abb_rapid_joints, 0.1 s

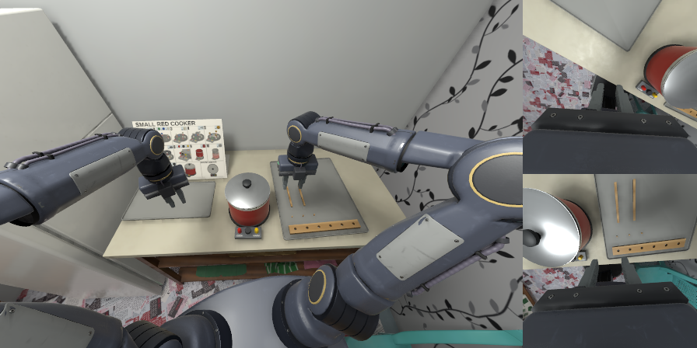R joints 34 11 51 106 -28 75 37, 386 -217 1038, 1 0 -100, -19 -98 0, 42. L joints -28 15 -12 99 -17 72 36, 414 160 1040, -1 0 -100, 24 -97 0, 22. Torso joints 488. Base. Head -14 47. Camera 49 -20 1502, 66 -17 -74, -25 -97 0
T_ROB_R: MoveAbsJ [34.0,10.5,50.6,105.8,-28.5,75.1,37.0], vmax, fine, tool0;
T_ROB_R: g_MoveTo 42.2;
T_ROB_L: MoveAbsJ [-28.2,15.5,-12.3,99.4,-16.6,72.3,35.9], vmax, fine, tool0;
T_ROB_L: g_MoveTo 22.1;
Set_torso [488.4];
Set_base [0.0,0.0,0.0];
Set_head [-14.4,47.3];

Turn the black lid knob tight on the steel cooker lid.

T_ROB_R: MoveAbsJ [34.5,10.3,50.3,106.6,-28.5,74.2,36.7], vmax, fine, tool0;
T_ROB_L: MoveAbsJ [-28.2,15.4,-12.3,99.5,-16.7,72.2,36.0], vmax, fine, tool0;
Set_base [0.0,0.1,0.0];
